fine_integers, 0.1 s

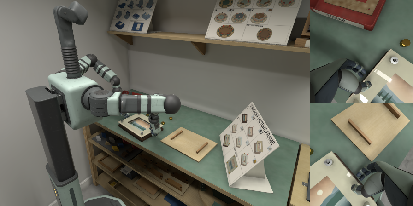R 433 -133 910, 9 71 -70, 8 -70 -71, 22, tips 13 21 105, 20 56 105, 5 56 105, -8 34 55. L 435 139 911, 8 -70 -71, -7 -71 70, 21, tips 13 -23 104, 20 -56 105, 5 -56 105, -9 -34 55. Base. Camera -276 -909 1617, 62 65 -43, 72 -69 -1
43264,-13325,90987,-23490,-466,-1399,2165,1267,2137,10462,1962,5560,10487,503,5563,10482,-817,3393,5543,43479,13864,91148,23592,-485,1257,2069,1303,-2263,10436,1965,-5578,10490,518,-5607,10496,-862,-3366,5477,0,0,0

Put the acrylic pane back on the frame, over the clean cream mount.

43350,-13238,90828,-23519,-462,-1375,1794,1267,2537,10462,1964,5552,10489,502,5555,10554,-818,3398,5472,43588,13836,91098,23598,-483,1253,1997,1216,-2378,10442,1968,-5569,10491,521,-5598,10496,-864,-3365,5488,2,6,1
